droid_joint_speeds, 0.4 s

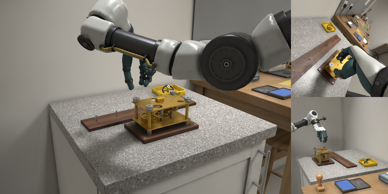R joints 50 -2 53 -40 -109 95, 568 -322 1020, 0 -2 -100, -25 -97 2, 34, tips 15 22 124, 24 71 125, 6 71 125, -10 40 66, -21 40 59. Torso joints 440. Base. Camera 200 306 1227, 45 -83 -32, -88 -48 0

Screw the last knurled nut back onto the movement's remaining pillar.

[-0.60, -0.12, 1.18, -0.15, 0.43, -1.39, 0.24, 0.000, -0.030, 0.000, 0.000, 0.029, 0.000, 0.000, 0.029, 0.000, 0.000, 0.000, 0.000, 0.000, 0.000, 0.000, 0.000, 0.000, 0.000, 0.000]
